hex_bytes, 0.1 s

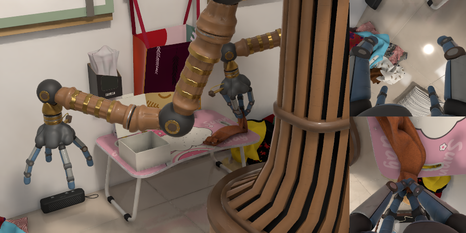R 259 852 2025, 23 97 11, 30 -18 94, 1, tips 0 -10 182, 11 -3 184, -5 10 184, -16 2 179. L -406 849 1547, 0 100 0, 85 0 52, 195, tips 0 110 179, 110 0 179, 0 -110 179, -110 0 179. Base. Camera 1197, -1 39 92, 100 2 0

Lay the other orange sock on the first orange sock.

8537B781075E75C809FFF800800800800800800800800800800800800800800800800800800000800800800800800800800800800800800800800800800
